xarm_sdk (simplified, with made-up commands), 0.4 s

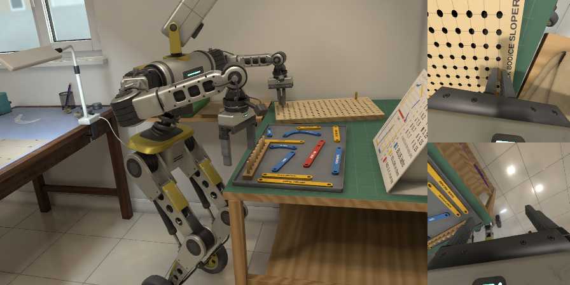R 491 -310 162, 0 0 -100, 0 -100 0, 110. L 187 559 51, 4 2 -100, -96 -29 -4, 9. Base. Camera 1038 -1152 564, -56 75 -34, 82 57 -9
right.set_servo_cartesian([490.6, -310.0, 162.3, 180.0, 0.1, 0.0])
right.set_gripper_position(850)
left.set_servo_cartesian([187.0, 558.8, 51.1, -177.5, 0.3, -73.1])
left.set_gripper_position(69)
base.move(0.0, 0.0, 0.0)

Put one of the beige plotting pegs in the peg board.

right.set_servo_cartesian([489.6, -310.3, 163.0, 180.0, 0.0, 0.0])
left.set_servo_cartesian([182.9, 558.9, 49.1, -180.0, 0.3, -72.9])
left.set_gripper_position(0)
base.move(-0.2, -0.1, 0.0)
